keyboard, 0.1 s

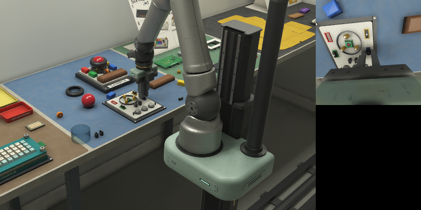R -33 848 1548, 0 100 0, 71 0 70, 16. Base. Camera 883, 2 50 87, 100 -3 0

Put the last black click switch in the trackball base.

> d3 r4 q1
